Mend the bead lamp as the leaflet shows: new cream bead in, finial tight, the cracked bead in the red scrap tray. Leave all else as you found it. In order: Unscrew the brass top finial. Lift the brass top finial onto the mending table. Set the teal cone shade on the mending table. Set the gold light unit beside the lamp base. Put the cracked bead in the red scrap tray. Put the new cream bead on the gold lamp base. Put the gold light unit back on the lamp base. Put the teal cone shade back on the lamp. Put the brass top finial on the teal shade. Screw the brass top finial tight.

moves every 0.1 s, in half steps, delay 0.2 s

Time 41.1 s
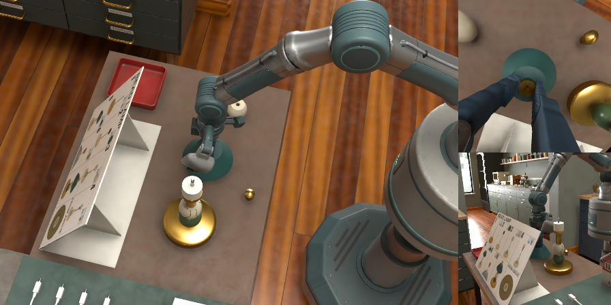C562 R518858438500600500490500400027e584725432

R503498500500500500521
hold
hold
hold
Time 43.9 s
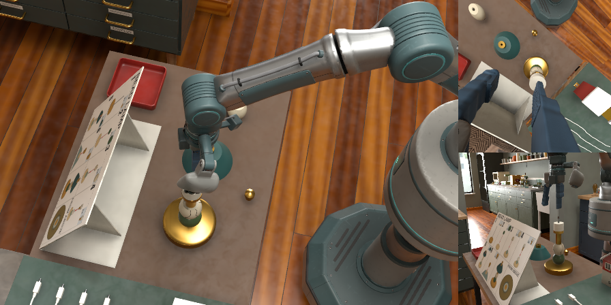C562 R510798392500600500518500402062e599702408

R499544490
R504530499
R506516500
R503504500
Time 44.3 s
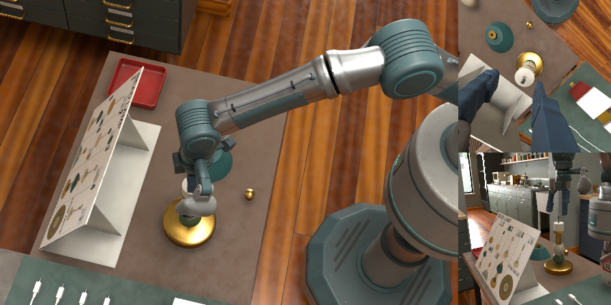C562 R509807389500600501520501402062e595706406

hold
hold
hold
hold
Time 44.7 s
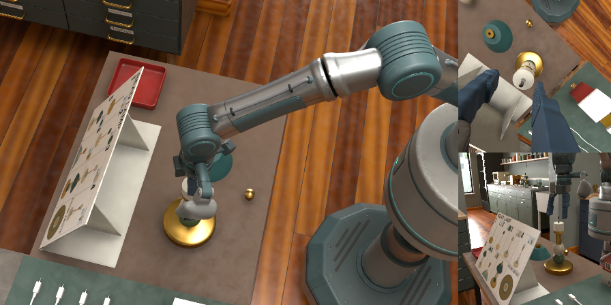C562 R509808388500600500519500402062e595707406

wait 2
R506516500
R506536500
R506550500
R503548500
R503534503
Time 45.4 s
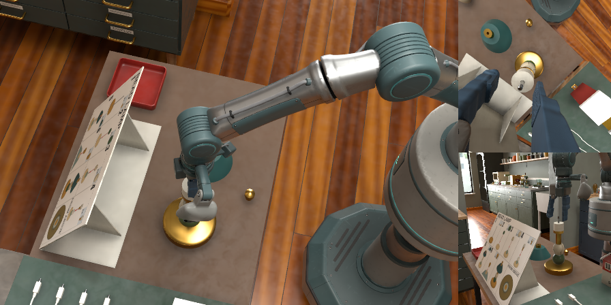C562 R509814389500600500519500402062e594709406

R502518506
R502506506
R503500503
hold
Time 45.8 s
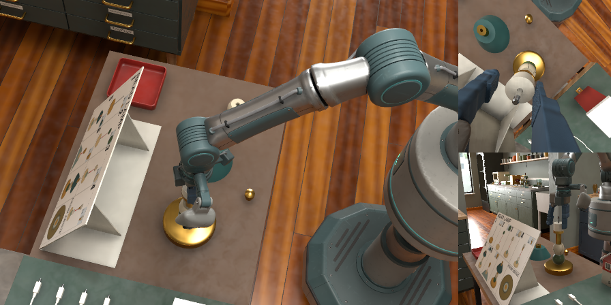C562 R509821389500600500520500402062e592711406

R503498500500500500474
hold
hold
hold
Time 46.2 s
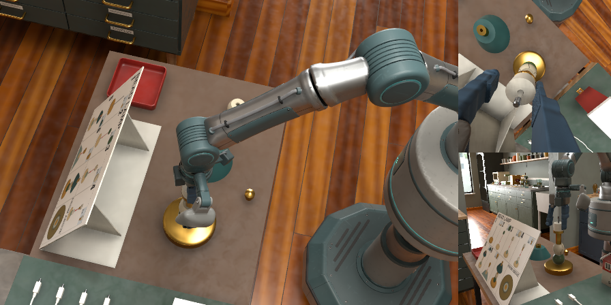C562 R509821389500600500520500402048e592712406

hold
hold
R503470500500500500492
R503442500
R503418500
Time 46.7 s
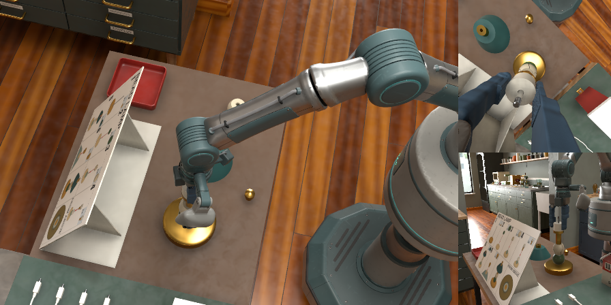C562 R509821389500600500519500402043e592711406

R504412502
R503408500
R503408500
R503408500
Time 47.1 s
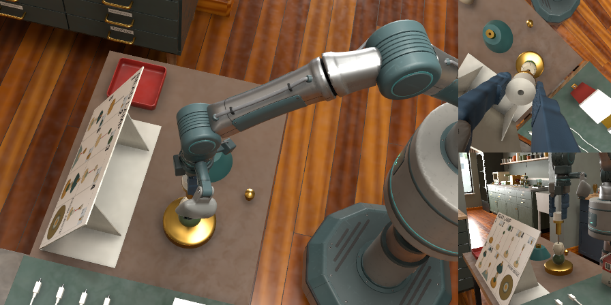C562 R509804389500600500519500402043e597704407

R504412499
R514426488500498500500
R526450472500494500500
R546494453500490500500
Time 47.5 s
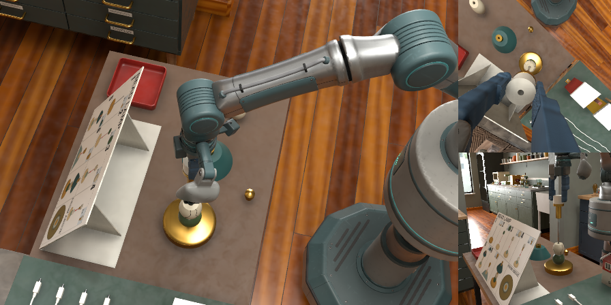C562 R509786389500600500519500402043e601699407

R559532439500488500500
R560560435500486500500
R554574440500488500500
R548586451499490498500
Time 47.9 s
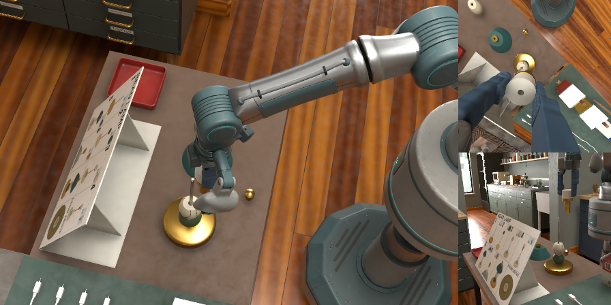C562 R519788379500600500527500404043e607694402

R540594461499492498500
R529602473498494501500
R520606483498496501500
R512608492
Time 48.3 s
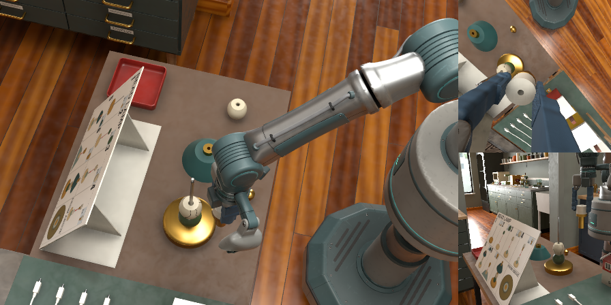C562 R528810368500600500534500406043e605698396

R506608498
R503608500
R503602500
R504582502
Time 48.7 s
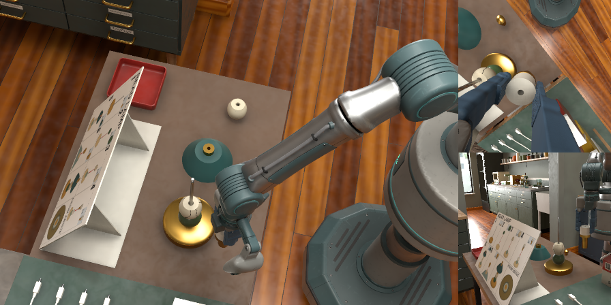C562 R529831367501600500535499406043e598708393

R504558502
R504532502
R501516502
R501504502
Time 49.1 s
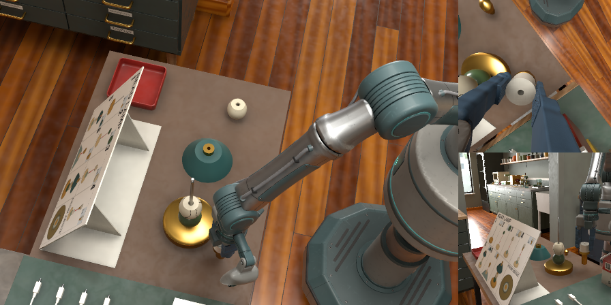C562 R530848367500600499535499406043e593717391

hold
hold
R503506500501500502500
R503516500
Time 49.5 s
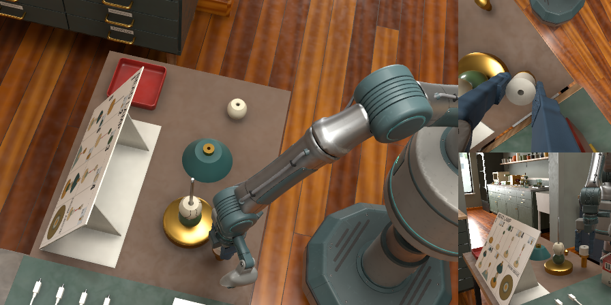C562 R530850367500600499535499406043e592717391

R502516499
R503508500
R503502500
R504500502500500500519
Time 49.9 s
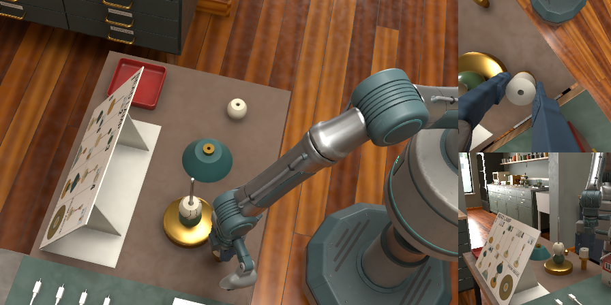C562 R529853367500600500535500406043e591720390

R503498500
hold
hold
hold
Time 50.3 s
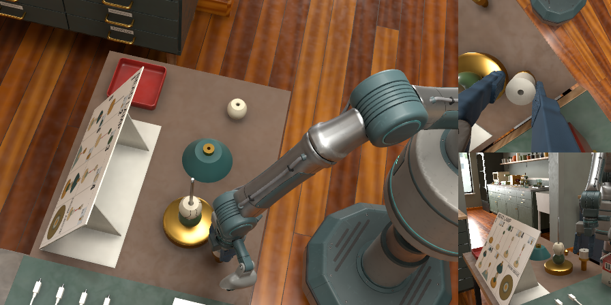C562 R529854367500600500535500406062e591720390

hold
R503484497
R505466496
R504440499500500503500
R500422506498500507500
R492424518494502518500
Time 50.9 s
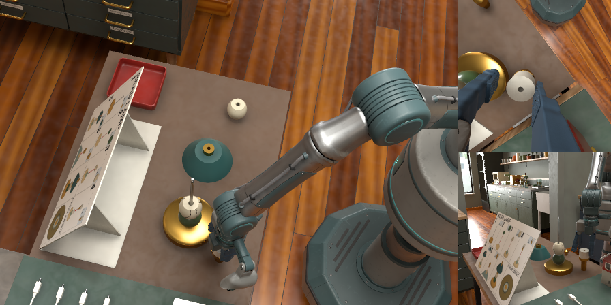C562 R530849367500600500535500406062e594716391

R488440529491506529514
R486458533487508534500
R485468534489508536500
R485474534491506536500
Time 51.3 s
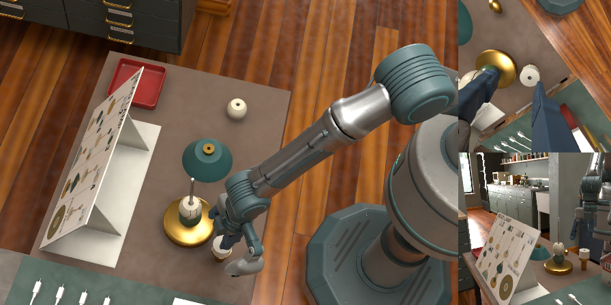C562 R527836371484599495533500406062e601702397

R485474534491506536500
R485474534490506538500
R486474536490506538500
R484474537491508536500
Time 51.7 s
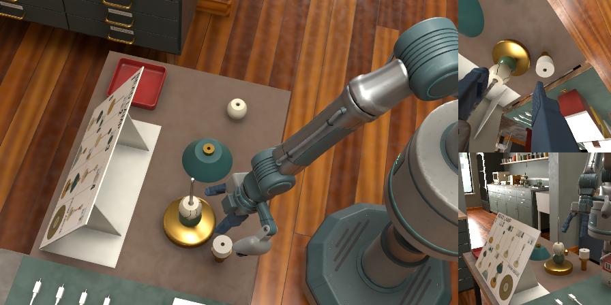C562 R524830378459590488528500404076e606695402

R481476537491508536500
R475484535493506538500
R472496532494506536500
R472514519495504525500
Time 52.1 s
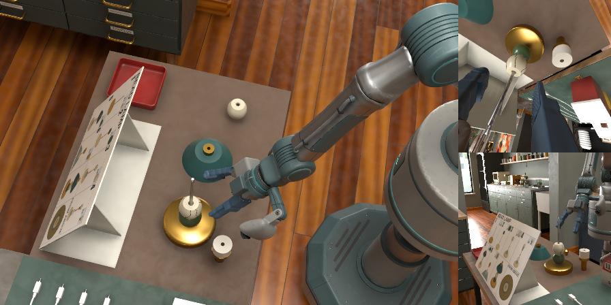C562 R519826385436575484523500403076e605695406

R474526506498502513500
R482524500
R490512498
R499502498
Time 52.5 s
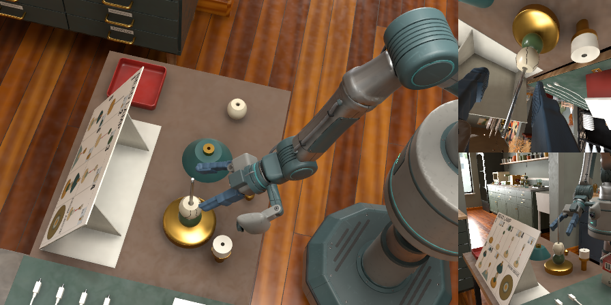C562 R513829388425565484521500402076e599702406

hold
hold
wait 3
R496514498
R488532495
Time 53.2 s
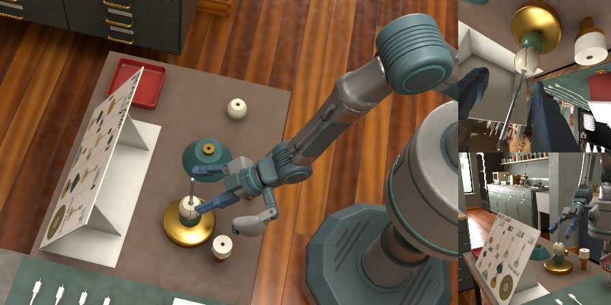C562 R512831388425564484521500402076e598702406

R482544494
R483544496
R485544497
R483540499
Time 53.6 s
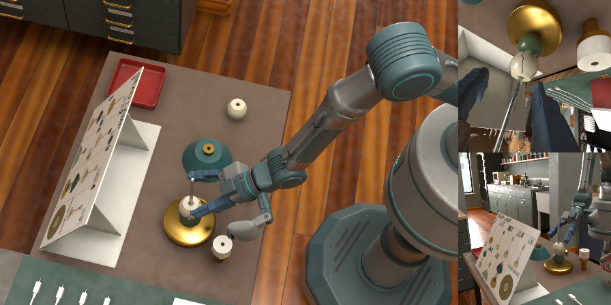C562 R509838386425565484521500402076e593710405

R487530500
R493516504
R498504504501502502500
hold
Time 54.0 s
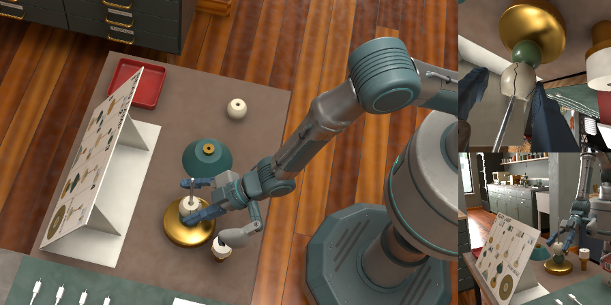C562 R505847386425565484521500402076e589717404

hold
R503498500498500501470
hold
hold
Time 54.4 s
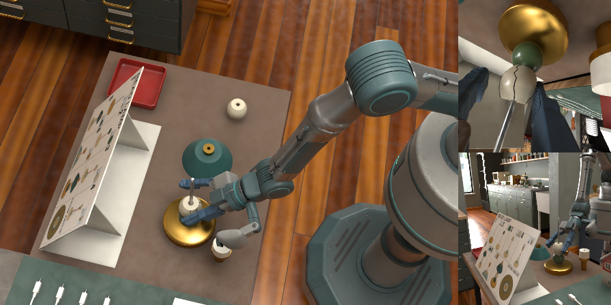C562 R505847386425564485520500402076e589718404

hold
hold
hold
hold
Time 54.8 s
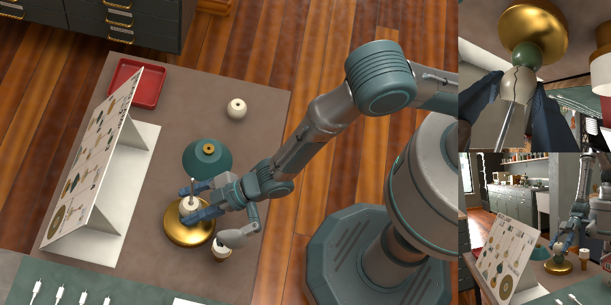C562 R505847387425564484520500402054e588718404

R503496500500500500492
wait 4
R503472500
R503446500
R501424502
R501414502
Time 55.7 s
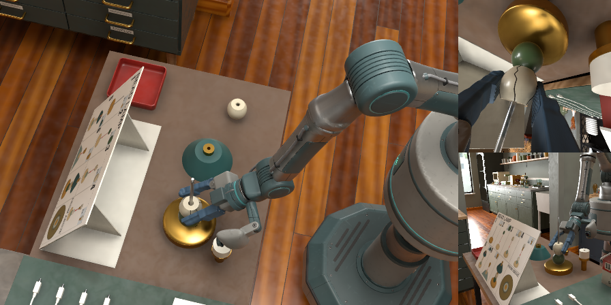C562 R505844386425564484520500402054e591714405

R503410500
R502410499
R502412499
R501412502
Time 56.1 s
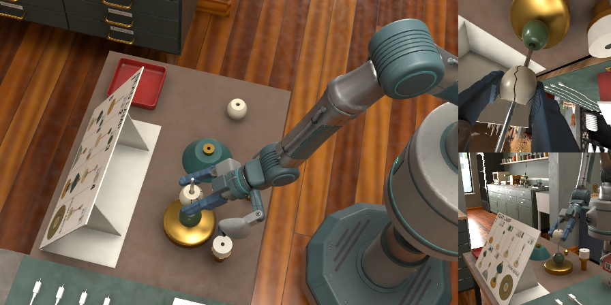C562 R505827387425564484520500402054e600701406

R503412500
R503410500
R501408502
R499410508500502500500
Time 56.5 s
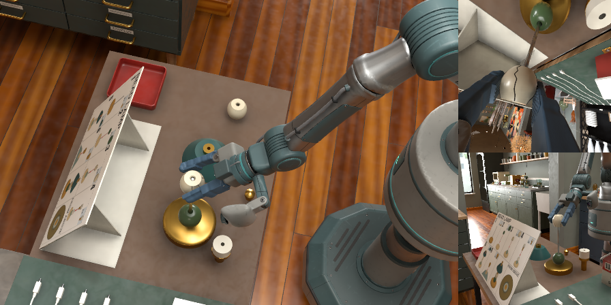C562 R505809387425564484520500402054e610690409

R495426531500504500500
R489452554500508500500
R485494578500512500500
R483528591500516500500
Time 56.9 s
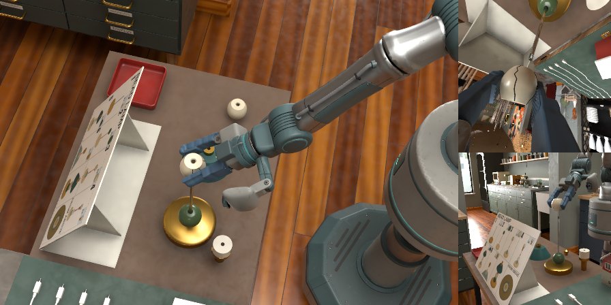C562 R504793391425564486518500402054e618683412

R481546598501518502500
R481548598501516502500
R484548598501516502500
R484548598501516502500
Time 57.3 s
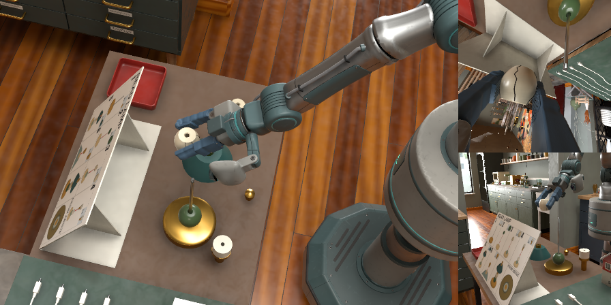C562 R499799410424564494507500400054e611688419

R482548597501516502500
R482548597500516500500
R484550595502516499500
R484548595503516500500
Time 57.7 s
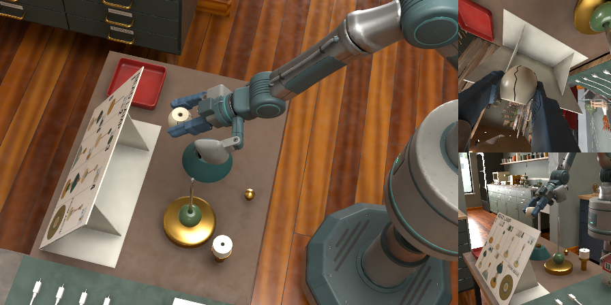C562 R494810430423564502496499400054e603696427

R484548595501516502500
R482548597501514502500
R482550597500514500500
R484548595500514500500
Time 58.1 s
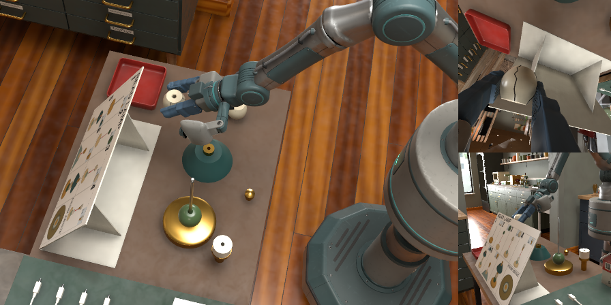C562 R489822450424564511485500401054e595706436

R484548595501514502500
R483548594501512502500
R476552589501512502500
R469556581500510500500
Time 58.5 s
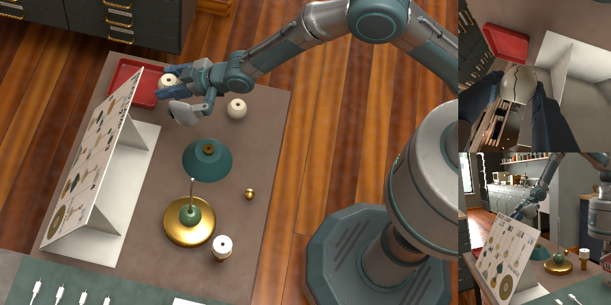C562 R484833470426564518476500403054e589719445

R459562566500508500500
R452562552
R455550531501502502500
R466534516
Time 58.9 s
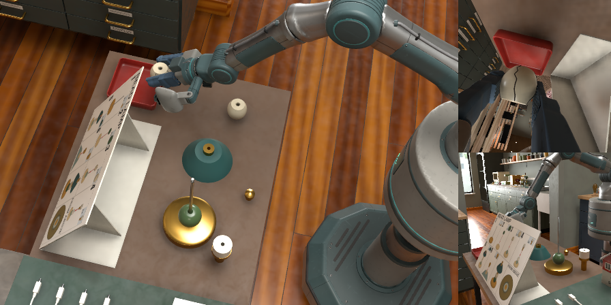C562 R475846486427565523470499405054e584737453

R481518506
R491508502
R497500500
hold
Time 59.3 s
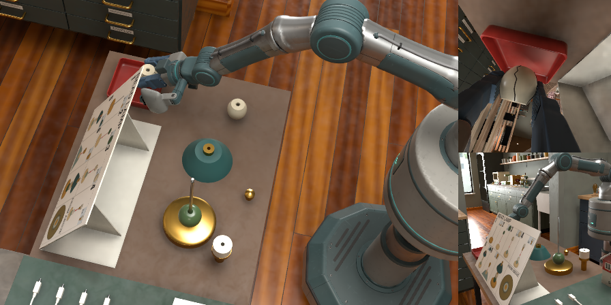C562 R468854490427564523469500405054e582747454

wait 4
R502494499
hold
hold
hold
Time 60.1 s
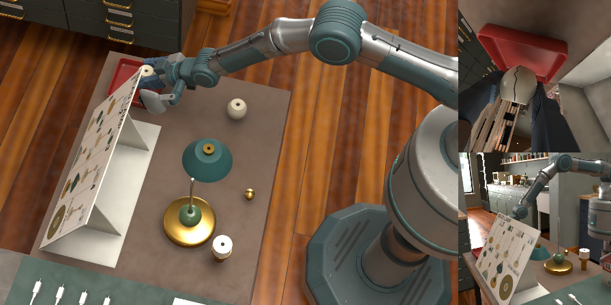C562 R468854490427564523469500405054e582747453

R487506506
R471518509
R467530510
R470532508
R481532506
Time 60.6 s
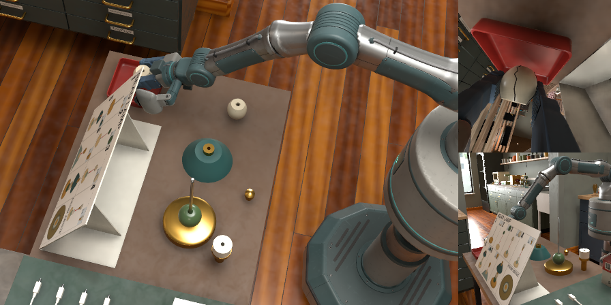C562 R462858491427565523469500405054e580756454

R490530503
R497522503501500502500
R500512500
R502502499
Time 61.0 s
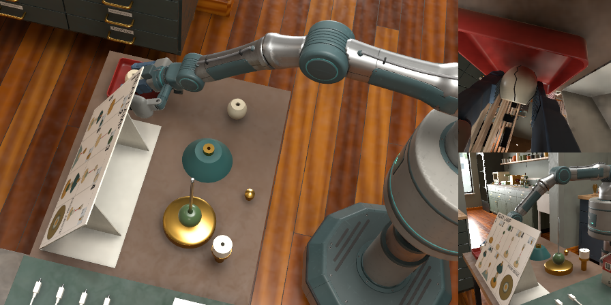C562 R459865492427564523469500405054e580767454

R504500499500500500511
hold
hold
hold
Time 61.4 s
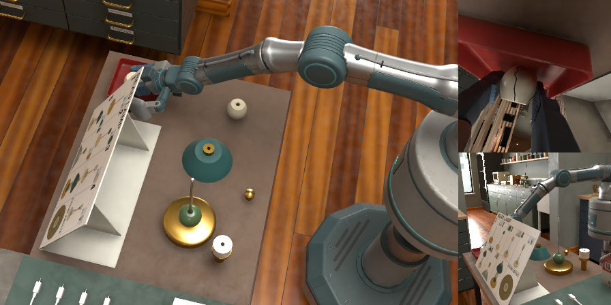C562 R459866492427564523469500405054e580769454

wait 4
R503498497
hold
hold
hold
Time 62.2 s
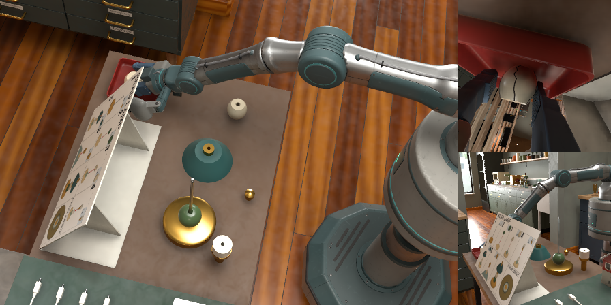C562 R459867492427564523469500405065e580769454

R512486492
R522476486
R538456480
R556442479
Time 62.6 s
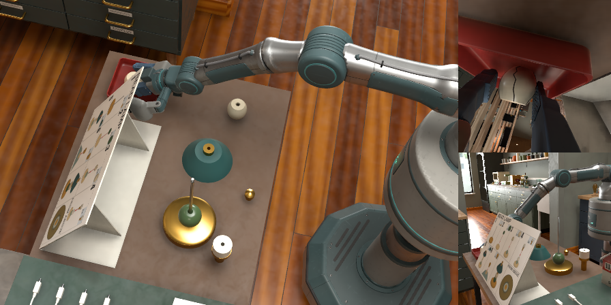C562 R460865492427564523469500405065e580764453

R571430476
R586430474
R596438471
R602450471
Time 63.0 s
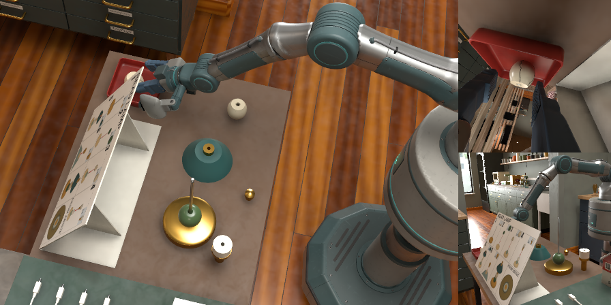C562 R475852486426564524469500405065e583739452

R607464472
R610476472500502497511
R613486472
R614494474500502500500
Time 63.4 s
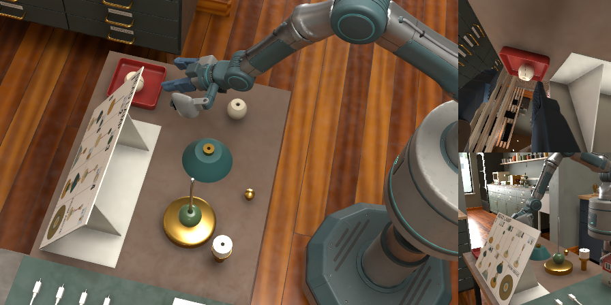C562 R494844481427564524469500405065e590720450

R614498474500502500500
R614498474
R614496474500502500500
R611498476500504500500
